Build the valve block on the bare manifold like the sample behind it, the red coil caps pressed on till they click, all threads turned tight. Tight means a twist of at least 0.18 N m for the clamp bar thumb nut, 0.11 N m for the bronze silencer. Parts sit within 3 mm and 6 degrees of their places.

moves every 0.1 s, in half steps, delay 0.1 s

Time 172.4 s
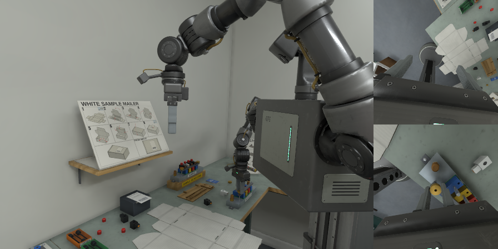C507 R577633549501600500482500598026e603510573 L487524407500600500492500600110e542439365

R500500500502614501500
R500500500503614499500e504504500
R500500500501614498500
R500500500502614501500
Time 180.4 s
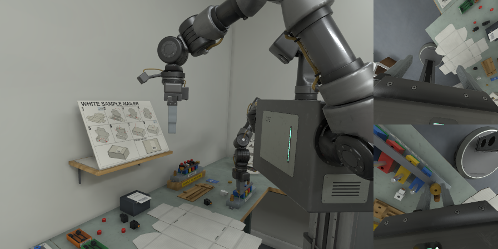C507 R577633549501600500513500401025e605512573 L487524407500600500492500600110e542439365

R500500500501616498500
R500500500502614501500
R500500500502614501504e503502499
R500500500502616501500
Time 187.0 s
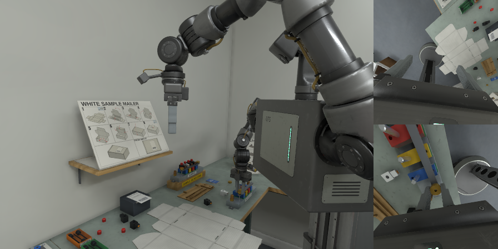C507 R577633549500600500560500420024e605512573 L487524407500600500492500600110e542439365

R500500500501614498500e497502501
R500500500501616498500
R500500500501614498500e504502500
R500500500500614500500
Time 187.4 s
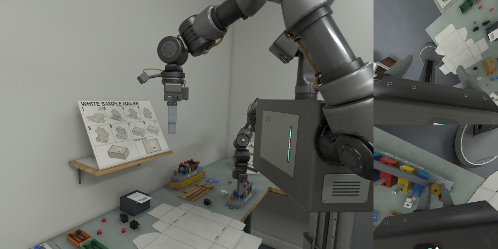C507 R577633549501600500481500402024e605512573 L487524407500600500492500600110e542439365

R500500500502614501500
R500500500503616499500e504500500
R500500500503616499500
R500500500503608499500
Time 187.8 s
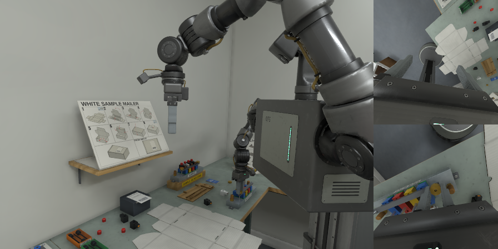C507 R577633549501600500415500448024e606513573 L487524407500600500492500600110e542439365

R500500500500568500500
R500500500500526500500
hold
hold
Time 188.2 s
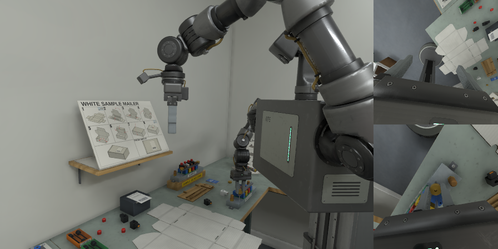C507 R577633549501600500403500475024e605513573 L487524407500600500492500600110e542439365

R500500500500500500510
R500500500500500500509
hold
hold
R501496498
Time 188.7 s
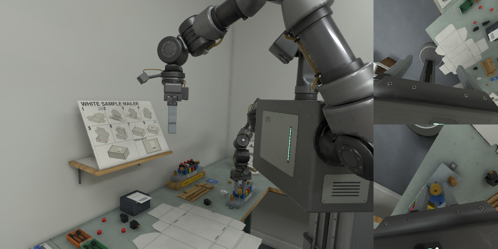C507 R577634549501600500403501475033e605513573 L487524407500600500492500600110e542439365

R501480498500496500500
R499462502500494500500e526474490
R502452512500488500500
R502452525500478500509
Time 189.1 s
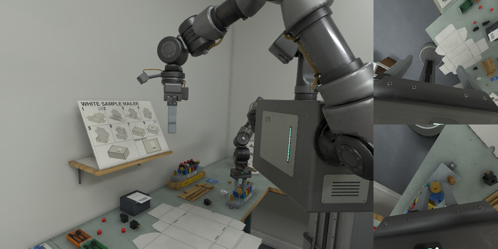C507 R577628549500600500404500472033e610508571 L487524407500600500492500600110e542439365

R501464553500458500500
R500476581500438500500
R500484600500424500500
R503486608500416500500e502482494
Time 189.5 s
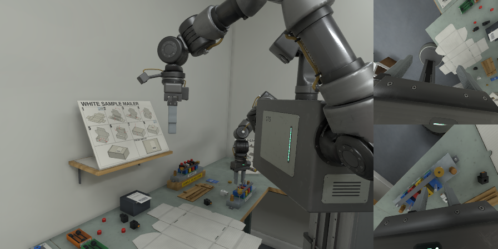C507 R577621562500600500419500441042e613501568 L487524407500600500492500600110e542439365

R503486613500412500500e494488499
R503484613502412501500
R502484610502412501500
R501486609500412500500
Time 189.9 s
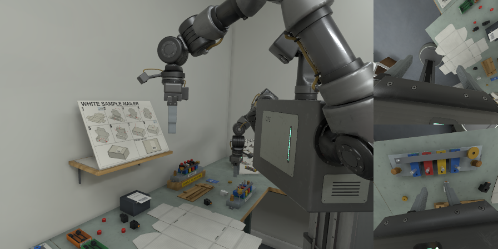C507 R578618585500600500469500405042e610498569 L487524407500600500492500600110e542439365

R500486611500412500500
R502486612502412501500
R502486612502414501500
R503486608502414501500
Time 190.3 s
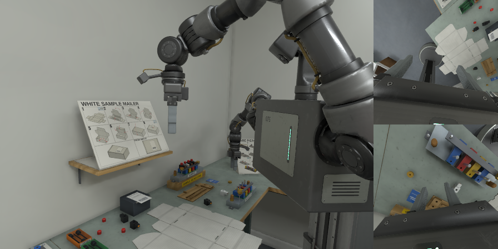C507 R578615609500600499531499405042e598499572 L487524407500600500492500600110e542439365

R502492597502424501500
R503500578502438501500
R501510553503458499500
R503516529503476499500
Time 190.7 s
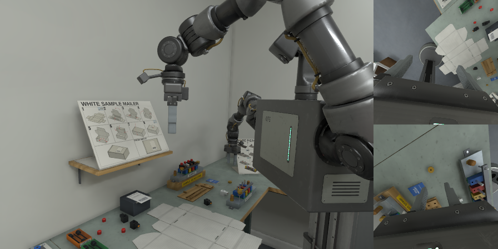C507 R579614627500600499573500432042e588505575 L487524407500600500492500600110e542439365

R502514512
hold
hold
R501498498500500500500
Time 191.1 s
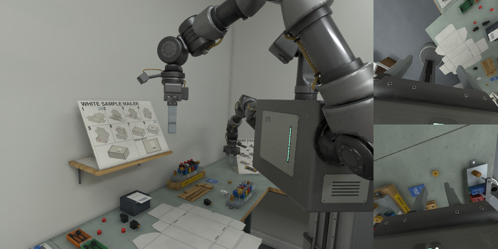C507 R579617630500600500578500437042e586507576 L487524407500600500492500600110e542439365

hold
hold
R500504500 L500504500
R500514500e502516501 L500514500e500514500
R500528500e503530499 L501528498e502530501
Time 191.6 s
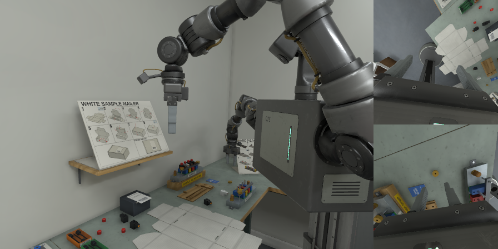C507 R579617630500600500578500437042e586509576 L487524407500600500492500600110e542440365

R500542500e500542500 L501542498e500542500
R500552500e497550501 L500554500e496546498
R500552500e499550502 L500554500e496546500
R500546500e500544500 L500546500e498544499
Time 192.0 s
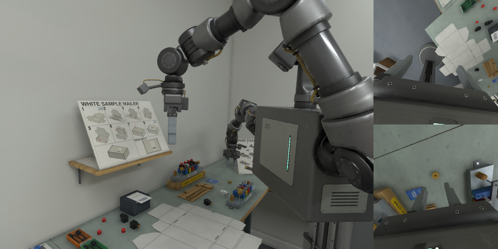C507 R579627630500600500578500437042e586518576 L487534407500600500492500600110e542449365

R500540500e500540500 L500538500e500542500
R501540498e500540500 L501538498e500542500
R501540498e502540501 L501540498e502542501
R500540500e502542501 L501542498e502542501
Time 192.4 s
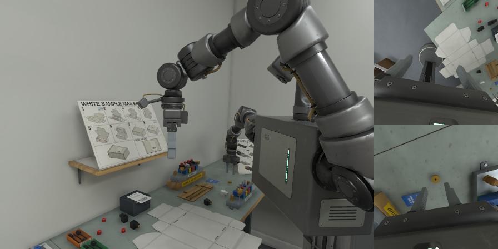C507 R579636630500600500578500437042e586527576 L487543407500600500492500600110e542458365

R500540500e500540500 L500542500e500542500
R500534500e503536499 L500536500e502540501
R500522500e503524499 L500522500e506532501
R500506500
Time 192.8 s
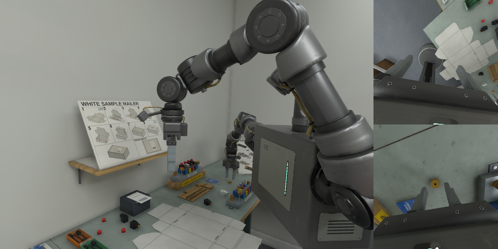C507 R579644630500600500578500437042e586535576 L487551407500600500492500600110e542466365

hold
hold
hold
hold
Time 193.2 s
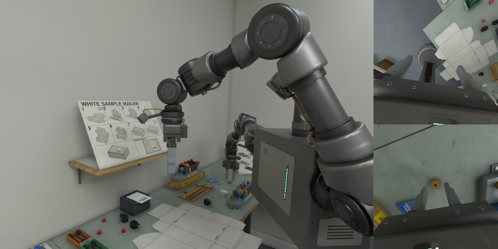C507 R579644630500600500578500437042e586535576 L487551407500600500492500600110e542466365

R500514500
R499526502 L501500498
R499532502
R500530500
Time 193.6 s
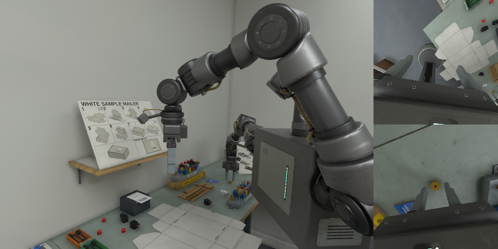C507 R579647630500600500578500437042e585538576 L487551407500600500492500600110e542466365

R500518500
R500506500500500500475
hold
hold
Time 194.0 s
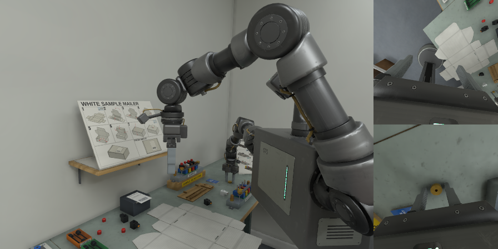C507 R579651630500600500578500437042e584540577 L487551407500600500492500600110e542466365

hold
hold
hold
R501496498500498500492
R504480495500492500500
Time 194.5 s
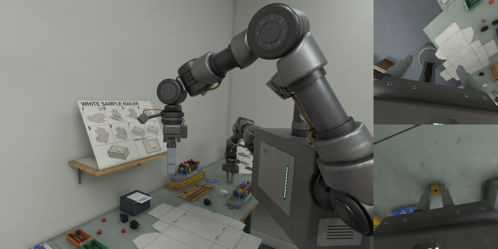C507 R579651630500600500578500437024e584540577 L487551407500600500492500600110e542466365

R508464491502480501500
R516458479500454500500
R521462466500428500500
R526470461500414500500
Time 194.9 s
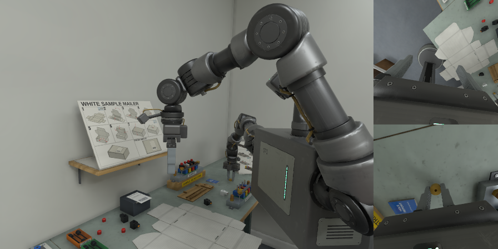C507 R581644627500600500590500457024e587530575 L487551407500600500492500600110e542466365

R526476459499410502500
R526478459498410499500
R528480460500410500500
R526480459500410500500
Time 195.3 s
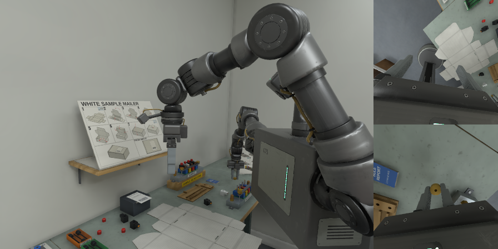C507 R587639619500600500598500521024e587520572 L487551407500600500492500600110e542466365

R528478460500410500500
R528478460498412499500e497466488
R529480458498410499500e494468489
R528480460499410502500
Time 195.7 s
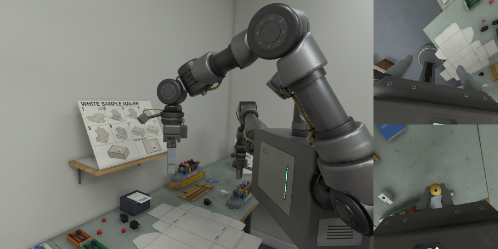C507 R592635610500600500565500576024e586512570 L487551407500600500492500600110e542466365

R528480460499410502500
R526480459500410500500
R526480459500410500500
R529480458500410500500
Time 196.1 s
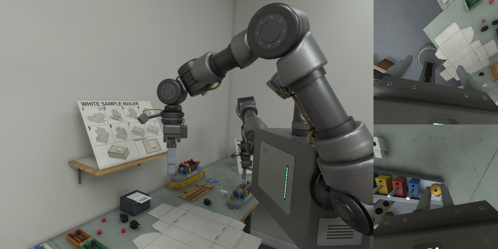C507 R598631602500600501505500600024e582507568 L487551407500600500492500600110e542466365

R528482460500410500500
R527486462498412499500
R524492465498420499500
R518504473500440500500
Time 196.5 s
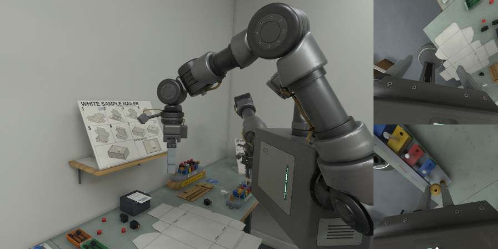C507 R604627594500600500444500583024e578505567 L487551407500600500492500600110e542466365

R512512483500462500500
R506510492500482500500
hold
hold
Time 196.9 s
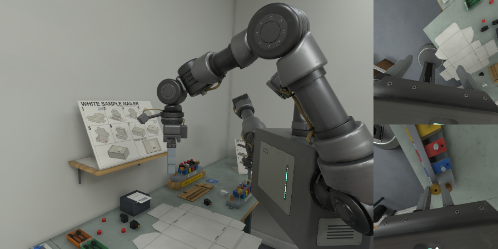C507 R606629590500600500426500567024e578507568 L487551407500600500492500600110e542466365

hold
R500500500
R500502500
R502504501
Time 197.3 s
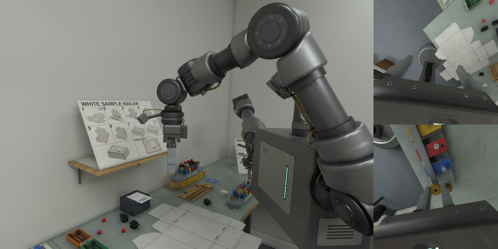C507 R606629590500600500426500567024e578507568 L487551407500600500492500600110e542466365

R502508501
R501510498
R499510497
R501510498
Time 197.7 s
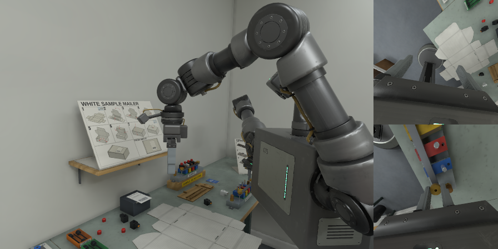C507 R606631590500600500426500567024e578509569 L487551407500600500492500600110e542466365

R500510500
R500508500
hold
R500498500
hold
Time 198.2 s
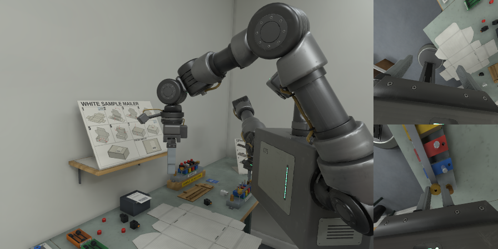C507 R606632591500600500426500567024e578510569 L487551407500600500492500600110e542466365

hold
hold
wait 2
R500500500500546500504
R500500500500592500500
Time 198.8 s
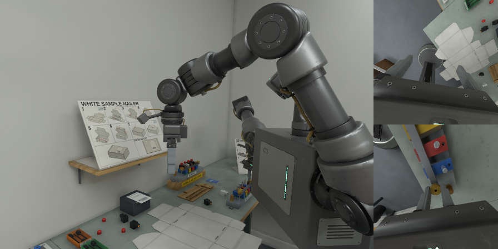C507 R606632591500600500428500569024e579509569 L487551407500600500492500600110e542466365

R500500500500614500500
R500500500500614500500
R500500500500614500500
R500500500500616500500
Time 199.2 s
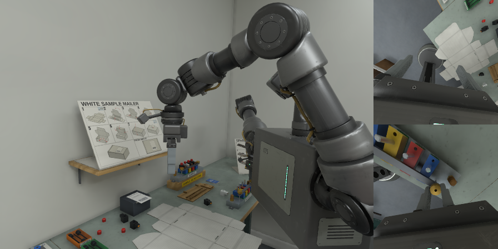C507 R606632591500600500500500600024e584507568 L487551407500600500492500600110e542466365

R500500500500616500500
R500500500500614500500
R500500500499614502500
R500500500499616502500
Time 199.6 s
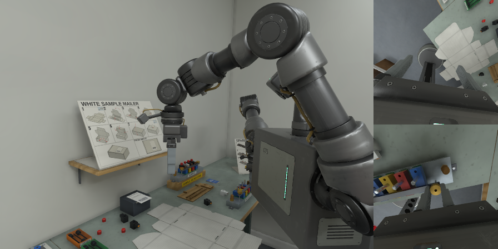C507 R606632591500600500574500567024e590506566 L487551407500600500492500600110e542466365

R500500500500616500500e539494491
R500500500500614500500
R500500500499614502500
R500500500499614502500
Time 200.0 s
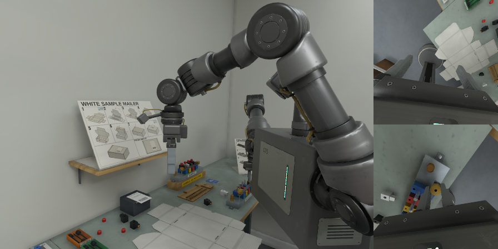C507 R606632591500600500600500490024e597505564 L487551407500600500492500600110e542466365

R500500500500614500500
R500500500500614500500
R500500500499614502500
R500500500499614502500
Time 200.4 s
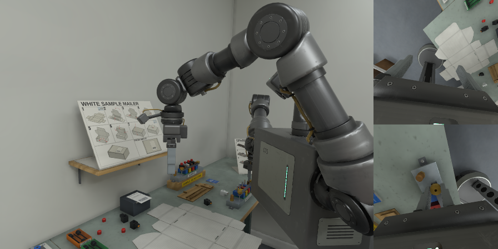C507 R606632591500600500560500420024e604505563 L487551407500600500492500600110e542466365

R500500500500616500500
R500500500500616500500
R500500500500614500500
R500500500500614500500
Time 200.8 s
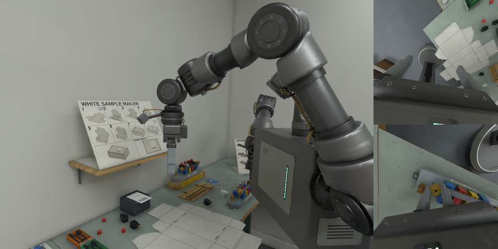C507 R606633590500600500482500402024e612506561 L487551407500600500492500600110e542466365

R500500500500614500500
R500500500500616500500
R500500500500616500500
R500500500499608502500
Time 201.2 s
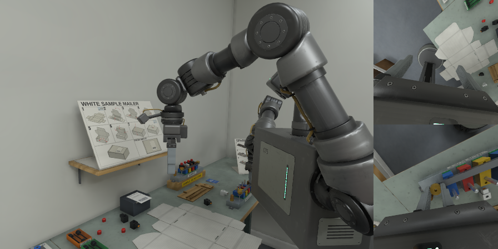C507 R606633590500600500415500447024e618509559 L487551407500600500492500600110e542466365

R500500500499568502500
R500500500500526500500
hold
hold
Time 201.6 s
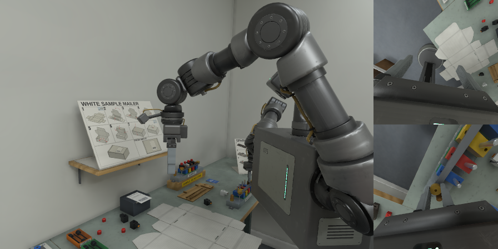C507 R606633590500600500401500486024e621510558 L487551407500600500492500600110e542466365

R500500500500500500512
hold
hold
hold
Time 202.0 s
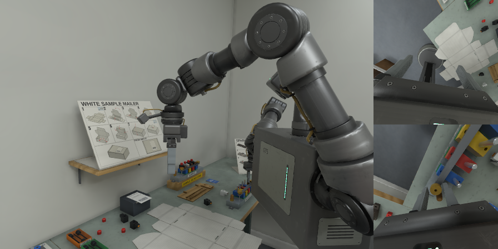C507 R606633591500600500401500486036e621510558 L487551407500600500492500600110e542466365

R498500499500492500500
R499500497500454500500
R501500498500412500500
R500500500500388500500
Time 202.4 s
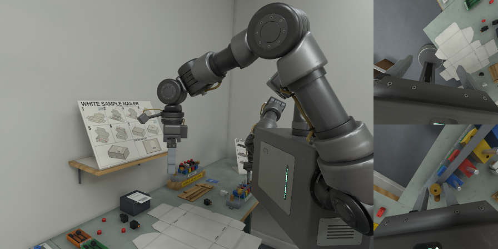C507 R606633590500600500411500455036e618509559 L487551407500600500492500600110e542466365

R500500500500384500500
R500498500500382500500
R501498498500382500500
R501500498500384500500
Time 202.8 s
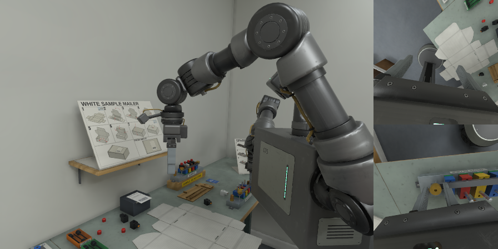C507 R606633591500600500474500403036e612506561 L487551407500600500492500600110e542466365

R500500500500384500500
R500500500500384500500
R500500500500382500500
R500500500500384500500
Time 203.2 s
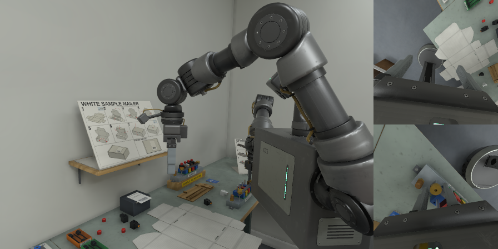C507 R606633590500600500555499417036e604505563 L487551407500600500492500600110e542466365

R500498500500386500500
R500498500499384502500
R501500498499382502500
R500500500502384501500
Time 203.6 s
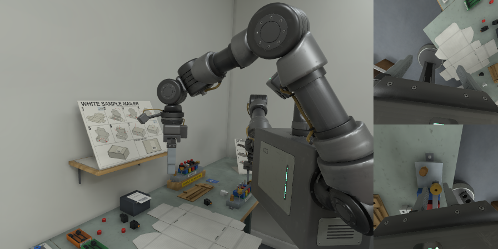C507 R606633591500600499599500485036e597505565 L487551407500600500492500600110e542466365

R500500500502384501500
R500500500500384500500
R503500499500386500500
R501500498500384500500
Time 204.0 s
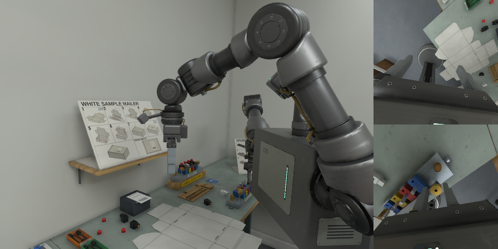C507 R606633590500600500577500564036e590506566 L487551407500600500492500600110e542466365

R500498500500382500500
R500500500499384502500
R500500500499384502500
R500500500500384500500
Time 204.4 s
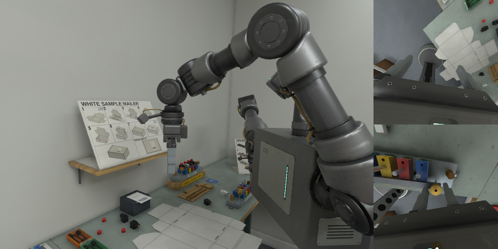C507 R606633591500600500504500600036e584508568 L487551407500600500492500600110e542466365

R500500500500384500500
R501500498500384500500
R501498498500390500482
R501500498499430502500
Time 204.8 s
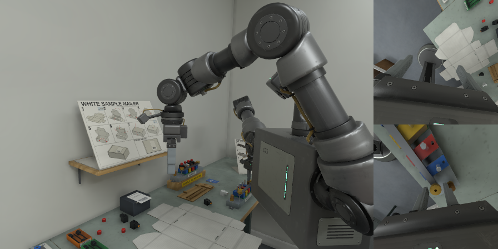C507 R606633590500600500429500570035e577510569 L487551407500600500492500600110e542466365

R500500500
hold
R500500500500508500500
R500500500500546500500
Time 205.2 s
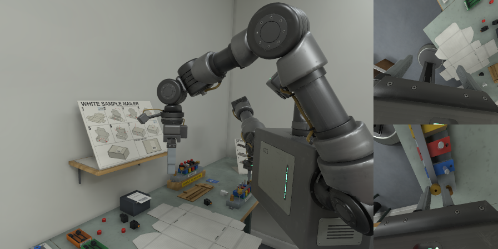C507 R606633590500600500422500563024e577511570 L487551407500600500492500600110e542466365

R500500500500588500500
R500500500500610500500
R500500500500614500500e532486492
R500500500500614500500
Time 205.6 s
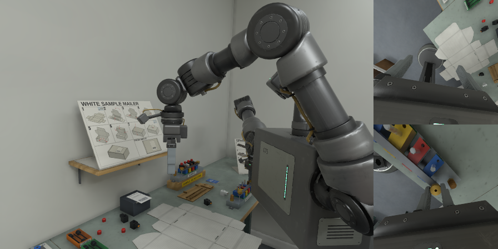C507 R606633590500600500482500598024e582508568 L487551407500600500492500600110e542466365

R500500500500614500500
R500500500500614500500
R501500498500616500500
R501500498498616499500
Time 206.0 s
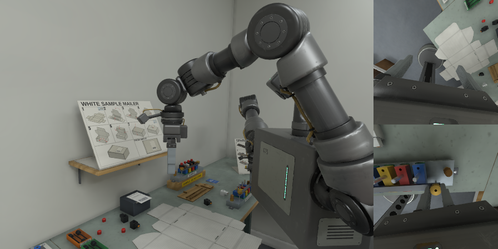C507 R606633591500600500561500579024e588506567 L487551407500600500492500600110e542466365

R501500498498614499500
R501500498500612500500
R501500498500614500500
R501500498498616499500
